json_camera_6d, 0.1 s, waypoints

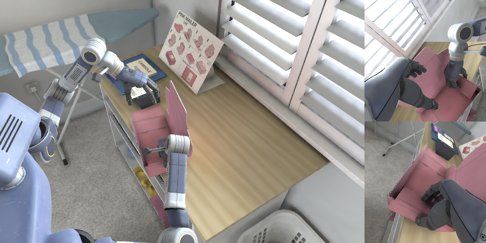R -75 152 1174, -6 72 69, -29 -68 67, 41, tips 15 17 125, 21 71 125, 4 75 124, -13 72 121, -28 69 109. L -148 -74 1061, 15 74 66, -99 6 15, 78, tips 15 -3 126, 21 -95 127, 4 -97 126, -13 -96 122, -28 -98 106. Base. Camera 1773, -1 -69 -72
{"right": {"position": [-0.075, 0.152, 1.174], "rotation": [-0.954, 0.161, -0.252, -0.292, -0.678, 0.675], "gripper": 0.041, "thumb": [0.015, 0.017, 0.125], "index": [0.021, 0.071, 0.125], "middle": [0.004, 0.075, 0.124], "ring": [-0.013, 0.072, 0.121], "little": [-0.028, 0.069, 0.109]}, "left": {"position": [-0.148, -0.074, 1.061], "rotation": [-0.075, 0.674, -0.735, -0.986, 0.059, 0.154], "gripper": 0.078, "thumb": [0.015, -0.003, 0.126], "index": [0.021, -0.095, 0.127], "middle": [0.004, -0.097, 0.126], "ring": [-0.013, -0.096, 0.122], "little": [-0.028, -0.098, 0.106]}, "base": [0.000, 0.000, 0.000]}

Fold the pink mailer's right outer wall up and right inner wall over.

{"right": {"position": [-0.077, 0.154, 1.177], "rotation": [-0.954, 0.151, -0.259, -0.291, -0.666, 0.687], "gripper": 0.026, "thumb": [0.016, 0.035, 0.122], "index": [0.021, 0.067, 0.125], "middle": [0.004, 0.074, 0.124], "ring": [-0.012, 0.071, 0.122], "little": [-0.028, 0.069, 0.109]}, "left": {"position": [-0.162, -0.040, 1.068], "rotation": [-0.141, 0.662, -0.736, -0.966, 0.072, 0.250], "gripper": 0.077, "thumb": [0.015, 0.000, 0.124], "index": [0.021, -0.090, 0.125], "middle": [0.004, -0.090, 0.125], "ring": [-0.013, -0.090, 0.122], "little": [-0.028, -0.092, 0.108]}, "base": [0.000, 0.000, -0.001]}
